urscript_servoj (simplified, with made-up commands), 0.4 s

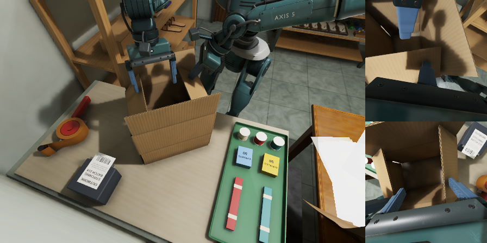R joints 82 -4 -58 51 65 -96 -16, 587 50 297, 11 20 -97, 90 -44 1, 110. L joints 119 43 -124 119 90 -38 22, 455 87 269, 32 -42 -85, -80 -60 0, 0. Torso joints 471. Base. Camera 833 408 682, -42 -41 -81, -69 72 -1
right: servoj([1.4249, -0.0659, -1.0117, 0.8858, 1.1324, -1.6699, -0.2794])
right: rq_move(0)
left: servoj([2.0769, 0.7440, -2.1714, 2.0776, 1.5752, -0.6628, 0.3907])
left: rq_move(255)
set_torso([0.471])
set_base([0.000, 0.000, 0.0000])

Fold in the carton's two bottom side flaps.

right: servoj([1.3842, -0.1019, -1.0576, 0.9013, 1.1115, -1.6998, -0.2265])
left: servoj([2.0057, 0.7066, -2.1834, 2.0238, 1.5124, -0.6217, 0.4087])
set_torso([0.470])
